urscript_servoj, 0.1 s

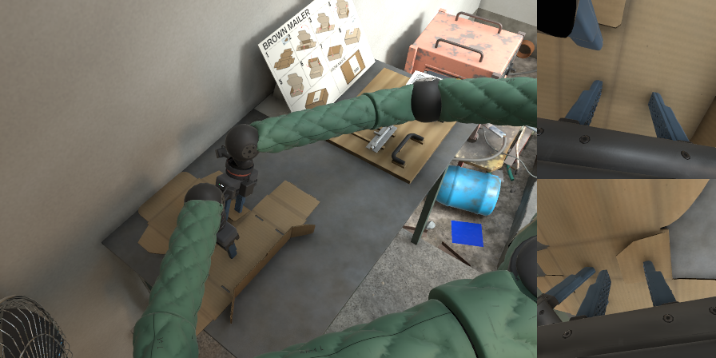R joints 60 0 -74 77 69 -77 62, 737 330 34, -8 39 -92, 10 -91 -39, 44. L joints 78 67 -100 109 80 -68 -39, 683 408 15, 1 -7 -100, -99 -12 -1, 61. Torso joints 722. Camera 126 672 1041, 49 -38 -79, -67 -74 -6
servoj([1.0510, 0.0068, -1.2873, 1.3396, 1.2033, -1.3390, 1.0882]) # right
rq_move(153) # right
servoj([1.3648, 1.1639, -1.7529, 1.9018, 1.4017, -1.1837, -0.6828]) # left
rq_move(113) # left
set_torso([0.722])

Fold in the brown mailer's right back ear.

servoj([1.0976, -0.0195, -1.2960, 1.2925, 1.2878, -1.4427, 1.1016]) # right
servoj([1.3563, 1.1660, -1.7561, 1.9050, 1.3884, -1.1635, -0.6769]) # left
rq_move(112) # left
set_torso([0.721])
